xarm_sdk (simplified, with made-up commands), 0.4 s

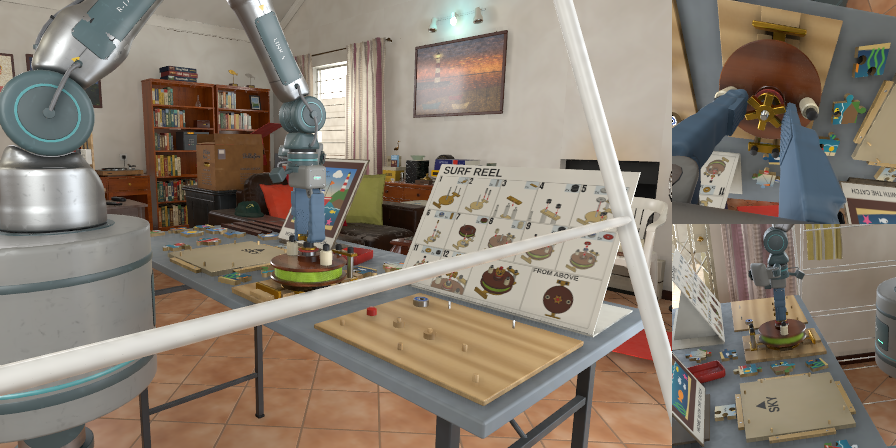R 487 -20 919, 0 -1 -100, 6 100 -1, 45. Base. Camera -56 -884 1111, 58 80 -16, 81 -59 1
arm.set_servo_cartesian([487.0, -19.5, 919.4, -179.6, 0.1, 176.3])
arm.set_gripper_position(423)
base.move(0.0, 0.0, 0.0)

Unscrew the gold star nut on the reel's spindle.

arm.set_servo_cartesian([468.2, -28.8, 919.4, -180.3, -0.3, 232.5])
arm.set_gripper_position(335)
base.move(0.1, 0.1, 0.0)
